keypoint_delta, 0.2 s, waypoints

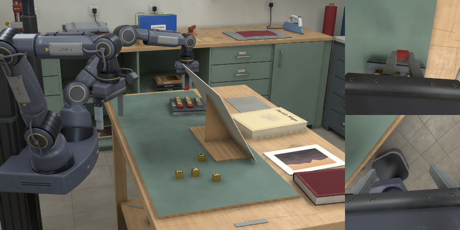R -188 493 1260, -1 100 0, -43 0 -90, 110. L 72 644 2097, 1 100 0, 99 -1 16, 23. Base. Camera 1587, 0 36 93, 100 0 0

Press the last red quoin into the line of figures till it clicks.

R500500500500500500500500500 L512489458481500496526500504 B500500500
